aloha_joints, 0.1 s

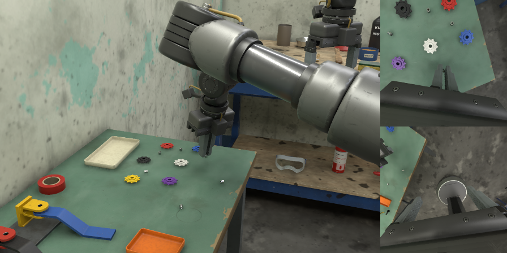R joints 137 -8 -110 87 -64 48 -172, 454 47 267, 0 0 -100, 0 -100 0, 110. L joints 106 29 -117 88 -66 4 157, 626 268 46, 21 3 -98, 14 -99 0, 7. Torso joints 624. Camera -227 740 523, 82 -41 -39, -44 -90 1
[1.850, 0.502, -2.050, 1.533, -1.152, 0.064, 2.742, 0.07, 2.389, -0.134, -1.924, 1.526, -1.121, 0.829, -3.007, 1.00, 0.624]

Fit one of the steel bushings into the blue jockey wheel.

[1.830, 0.384, -2.075, 1.284, -1.138, 0.160, 2.635, 0.06, 2.390, -0.133, -1.923, 1.526, -1.121, 0.830, -3.007, 1.00, 0.623]
